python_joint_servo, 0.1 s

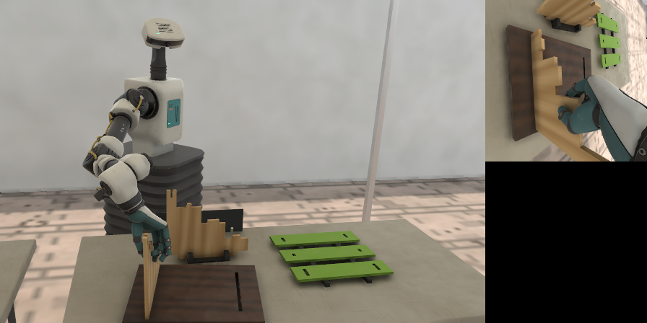R joints 37 57 61 71 -94 -105, 454 -625 155, 28 -33 -90, 24 93 -27, 15, tips 22 48 118, 21 72 126, 4 85 125, -10 44 109, -27 84 111. Torso joints 359. Base. Camera 1164 -1476 746, -44 85 -28, 88 47 5
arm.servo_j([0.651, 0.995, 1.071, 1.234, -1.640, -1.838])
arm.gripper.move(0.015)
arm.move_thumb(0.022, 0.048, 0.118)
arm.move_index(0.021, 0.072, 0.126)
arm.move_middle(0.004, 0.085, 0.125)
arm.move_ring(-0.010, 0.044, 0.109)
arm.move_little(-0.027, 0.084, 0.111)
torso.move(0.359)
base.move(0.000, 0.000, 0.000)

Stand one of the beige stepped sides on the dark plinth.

arm.servo_j([0.647, 0.990, 1.066, 1.230, -1.634, -1.840])
arm.gripper.move(0.019)
arm.move_thumb(0.022, 0.046, 0.119)
arm.move_index(0.021, 0.076, 0.126)
arm.move_middle(0.004, 0.088, 0.125)
arm.move_ring(-0.010, 0.047, 0.110)
arm.move_little(-0.027, 0.087, 0.110)
